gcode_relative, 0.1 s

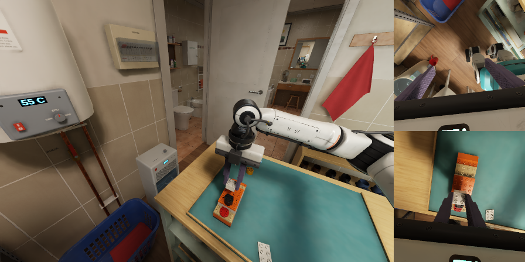R 411 -252 120, 1 1 -100, -77 -63 -1, 30. L 231 292 324, 0 0 -100, 0 -100 0, 128. Base. Head -20 29. Camera 155 -31 497, 83 -29 -48, -34 -94 0

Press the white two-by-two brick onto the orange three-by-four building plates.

T1 G91 G1 X-0.2 Y0.2 Z-0.8 A0.0 B0.0 C0.0 S17.2
